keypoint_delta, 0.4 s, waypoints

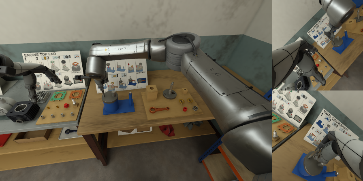R -202 446 525, -3 100 4, -14 -4 99, 1, tips 16 37 134, 17 59 136, 7 49 68, -11 46 60. L -359 307 348, 0 100 0, -15 0 -99, 104, tips 9 10 133, 25 -112 135, 6 -113 135, -11 -113 131. Base. Camera 631, 0 66 75, 100 0 0

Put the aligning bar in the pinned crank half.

R500530500499500504501500496t504513496i502485494m500500500r500499500 L501500500500499500498500500 B500500500
